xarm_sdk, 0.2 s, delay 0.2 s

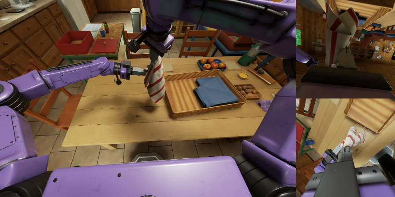R 495 -53 443, 42 0 -91, -64 -71 -30, 3. L 549 -7 317, 0 -97 -24, 100 0 0, 2. Base. Camera 122 -5 684, 57 -4 -82, -6 -100 0
right.set_servo_cartesian([495.5, -53.5, 443.3, -161.8, -17.2, -47.9])
right.set_gripper_position(23)
left.set_servo_cartesian([549.5, -7.3, 317.4, 180.0, 76.4, 90.1])
left.set_gripper_position(17)
base.move(0.0, 0.0, 0.0)

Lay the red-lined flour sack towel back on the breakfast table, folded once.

right.set_servo_cartesian([496.9, -60.7, 430.4, -165.5, -20.6, -36.4])
right.set_gripper_position(0)
left.set_servo_cartesian([546.6, 29.2, 354.9, 175.5, 66.3, 86.0])
left.set_gripper_position(9)
